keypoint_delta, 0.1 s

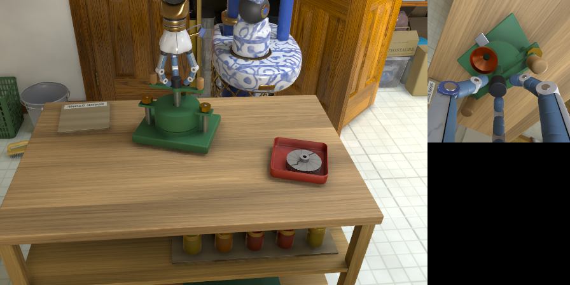R -93 575 1089, 0 100 0, 18 0 -98, 41, tips 0 -28 147, 24 14 146, -25 14 147. Base. Camera 761, 1 59 81, 100 -2 0

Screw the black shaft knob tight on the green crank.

R500500500469500490531500509t500500500i500500500m500500500 B500500500
